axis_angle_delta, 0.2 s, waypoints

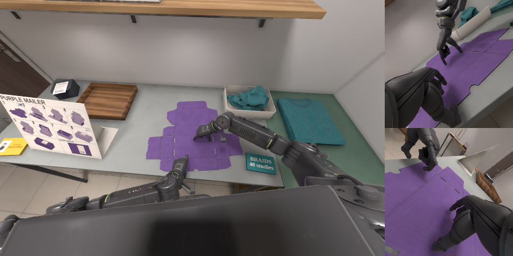R 445 -93 21, 0 -1 -100, 15 99 -1, 51, tips 13 -4 105, 13 83 105, 5 37 62, -8 34 55, -18 33 50. L 302 5 20, 14 -18 -97, -96 22 -18, 30, tips 13 -10 91, 13 -69 92, 5 -36 62, -8 -34 56, -18 -33 50. Base. Head -6 57. Camera 122 -6 662, 53 -5 -84, -10 -100 0

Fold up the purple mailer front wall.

right position: -0.1 0.1 -0.9; rotation: 0.73 -0.47 -0.51 0.2; gripper: 5.2; thumb: 0.0 0.0 0.0; index: 0.0 -0.1 0.1; middle: 0.0 0.0 0.1; ring: 0.0 0.0 0.0; little: 0.0 0.0 0.0
left position: 0.0 0.0 0.0; gripper: 2.9; thumb: 0.0 0.0 0.0; index: 0.0 0.0 0.0; middle: 0.0 0.0 -0.1; ring: 0.0 0.0 0.0; little: 0.0 0.0 0.0
base: 0.0 -0.1 0.0
head: 0.2 -0.2
